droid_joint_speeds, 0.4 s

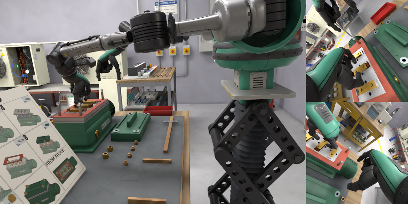R joints 87 33 -83 96 53 -78 65, 558 -64 231, -1 -1 -100, 100 -1 -1, 52, tips 15 1 125, 15 92 126, 6 44 74, -10 40 66, -22 39 59. L joints 86 16 -94 35 128 -69 -81, 620 83 158, 6 0 -100, 0 100 0, 16, tips 17 -25 106, 17 -69 108, 6 -43 75, -10 -40 66, -21 -39 60. Torso joints 360. Base. Camera 213 852 374, 16 -95 -27, -99 -15 -6

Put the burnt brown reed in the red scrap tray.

[0.00, 0.00, 0.00, 0.00, 0.00, 0.00, 0.00, 0.46, 0.000, 0.000, 0.000, 0.000, 0.000, 0.000, 0.000, 0.000, 0.000, 0.000, 0.000, 0.000, 0.000, 0.000, 0.000, -0.06, -0.04, 0.02, -0.07, -0.02, 0.02, -0.05, 0.83, 0.000, 0.000, 0.000, 0.000, 0.000, 0.000, 0.000, 0.000, 0.000, 0.000, 0.000, 0.000, 0.000, 0.000, 0.000, 0.000, 0.000, 0.000, 0.000]
